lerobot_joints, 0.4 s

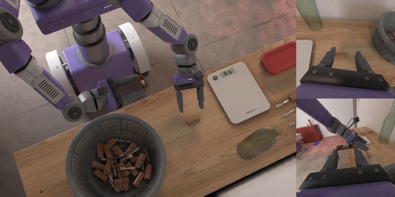R joints 10 61 9 85 62 63 39, 524 44 191, 0 99 -17, 100 0 2, 49. L joints -29 74 -62 100 138 50 57, 638 196 97, 76 -18 -62, -23 -97 0, 62. Torso joints 256. Camera 893 -97 1168, -30 15 -94, 41 91 1
{"right_j1.pos": 10.4, "right_j2.pos": 61.0, "right_j3.pos": 9.0, "right_j4.pos": 85.1, "right_j5.pos": 62.1, "right_j6.pos": 63.0, "right_j7.pos": 38.9, "right_grip.pos": 52, "left_j1.pos": -28.9, "left_j2.pos": 74.3, "left_j3.pos": -61.5, "left_j4.pos": 99.8, "left_j5.pos": 138.0, "left_j6.pos": 49.6, "left_j7.pos": 56.5, "left_grip.pos": 66, "t1.pos": 256.3}

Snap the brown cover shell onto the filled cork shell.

{"right_j1.pos": 10.4, "right_j2.pos": 60.9, "right_j3.pos": 9.1, "right_j4.pos": 85.1, "right_j5.pos": 62.1, "right_j6.pos": 63.0, "right_j7.pos": 38.9, "right_grip.pos": 42, "left_j1.pos": -29.8, "left_j2.pos": 82.4, "left_j3.pos": -60.7, "left_j4.pos": 95.1, "left_j5.pos": 152.3, "left_j6.pos": 40.8, "left_j7.pos": 59.6, "left_grip.pos": 66, "t1.pos": 255.1}
